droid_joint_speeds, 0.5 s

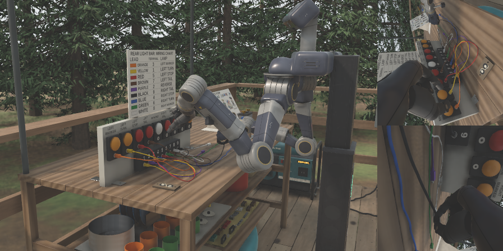R joints 33 -4 -36 104 -37 -47 -25, 498 -289 57, 29 -74 -61, 94 35 2, 0, tips 11 37 122, 18 58 124, 7 45 63, -10 41 57, -22 41 52. L joints 83 53 -30 91 95 -110 -108, 402 441 286, 71 0 -71, 1 100 0, 13, tips 15 -27 124, 15 -67 126, 6 -44 74, -10 -41 66, -21 -39 59. Torso joints 646. Base. Camera -224 1534 556, 45 -87 -20, -89 -46 0

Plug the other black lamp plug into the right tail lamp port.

[-0.17, 0.31, -0.26, 0.07, 0.56, -0.09, -0.49, 1.00, 0.000, 0.000, 0.000, 0.000, 0.000, 0.000, 0.000, 0.000, 0.000, -0.002, 0.001, -0.002, -0.001, 0.002, -0.001, 0.00, 0.00, 0.00, 0.00, 0.00, 0.00, 0.00, 0.87, 0.000, 0.000, 0.000, 0.000, 0.000, 0.000, 0.000, 0.000, 0.000, 0.000, 0.000, 0.000, 0.000, 0.000, 0.000, -0.001, 0.000, 0.000, 0.000]
